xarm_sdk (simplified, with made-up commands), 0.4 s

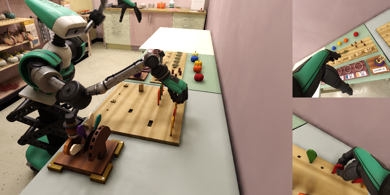R 753 -364 75, 8 16 -98, 96 -28 3, 5, tips 15 36 124, 24 56 126, 7 55 126, -10 40 65, -21 39 59. L 519 196 312, 0 0 -100, -100 0 0, 96, tips 15 12 123, 21 -106 124, 4 -106 125, -13 -107 122, -28 -104 102. Base. Camera 602 -1051 502, 2 86 -52, 100 -1 2
right.set_servo_cartesian([753.1, -363.7, 74.9, 178.0, -10.0, 74.0])
right.set_gripper_position(42)
right.move_thumb(15.3, 35.7, 124.2)
right.move_index(23.6, 55.7, 125.7)
right.move_middle(6.7, 55.2, 125.6)
right.move_ring(-9.6, 40.1, 65.5)
right.move_little(-21.4, 38.7, 59.3)
left.set_servo_cartesian([519.4, 196.2, 312.0, 179.9, 0.0, -89.9])
left.set_gripper_position(850)
left.move_thumb(15.1, 12.0, 123.1)
left.move_index(21.1, -105.7, 124.2)
left.move_middle(4.0, -106.2, 125.3)
left.move_ring(-12.5, -106.9, 121.5)
left.move_little(-28.1, -104.4, 102.2)
base.move(0.0, 0.0, 0.0)

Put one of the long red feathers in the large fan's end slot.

right.set_servo_cartesian([753.4, -363.9, 78.3, 178.0, -10.0, 74.0])
right.set_gripper_position(0)
right.move_thumb(16.8, 48.4, 120.2)
right.move_index(22.5, 49.3, 123.6)
right.move_middle(5.7, 49.1, 123.0)
right.move_ring(-9.6, 40.0, 63.0)
right.move_little(-20.9, 39.2, 56.9)
left.set_servo_cartesian([519.4, 196.1, 312.0, 180.0, 0.0, -89.9])
